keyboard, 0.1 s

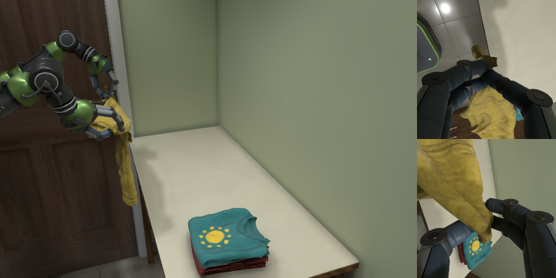R -265 334 862, 71 52 47, 55 -83 10, 0, tips 0 -4 141, 12 7 144, -12 6 144. L -393 334 1226, 25 96 -10, 97 -25 2, 0, tips 0 4 141, 12 -6 145, -12 -4 144. Base. Camera 649, -1 40 92, 100 2 0

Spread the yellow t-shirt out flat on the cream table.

R> f9 L> f10
